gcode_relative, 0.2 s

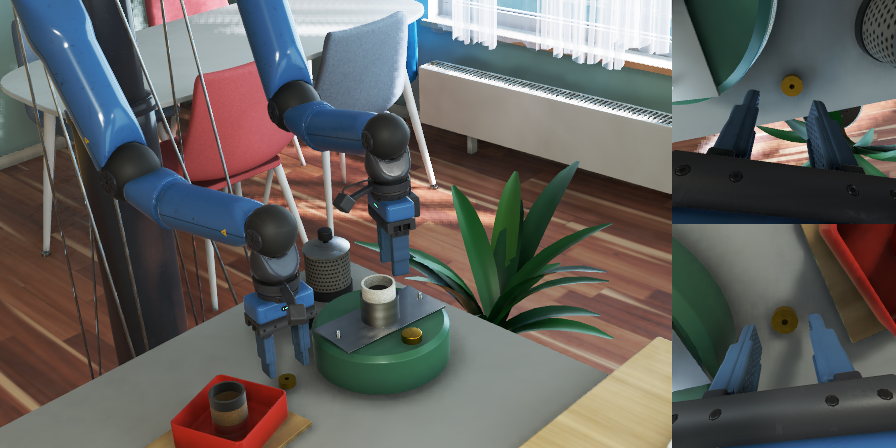R 574 -190 46, 0 0 -100, -23 -97 0, 46. L 549 88 89, 4 -2 -100, -89 45 -5, 46. Base. Camera 1571 -999 912, -65 61 -45, 71 70 -7

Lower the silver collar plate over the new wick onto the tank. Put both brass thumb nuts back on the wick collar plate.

T2 G91 G1 X-3.0 Y3.9 Z-29.2 A1.1 B1.5 C-13.7 S45.9
